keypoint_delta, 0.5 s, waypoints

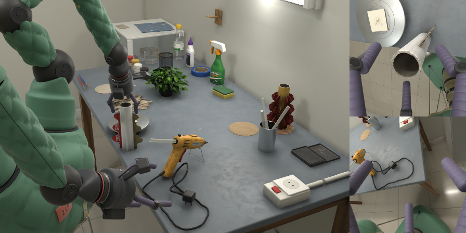R -46 574 737, 69 48 54, 62 -1 -78, 102. L -180 640 1324, 4 93 35, 81 18 -56, 86. Camera 1574, 0 46 89, 100 0 0

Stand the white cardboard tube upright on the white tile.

R500500500 L500500500465493524535508476
